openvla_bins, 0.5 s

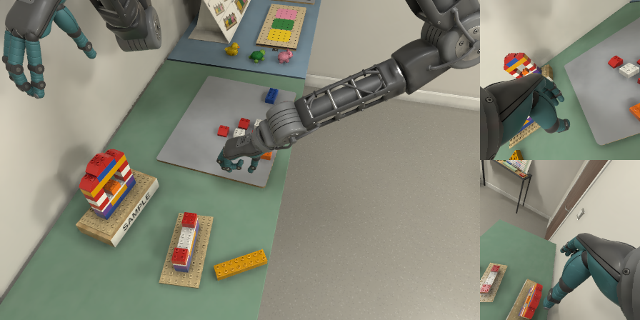R -288 -148 550, 1 64 77, -47 68 -56, 96, tips 15 -12 123, 21 106 124, 4 106 125, -13 107 122. L 0 19 888, 1 64 77, 98 15 -14, 40, tips 15 -19 124, 23 -74 125, 6 -74 125, -10 -40 66. Base. Camera 800, 0 -64 -77

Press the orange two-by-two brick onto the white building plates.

128 128 128 128 128 128 255 128 128 128 128 128 128 128 128 128 128 128 128 176 76 183 126 132 134 105 128 128 128 128 128 128 128 128 128 128 128 128 128 128 128
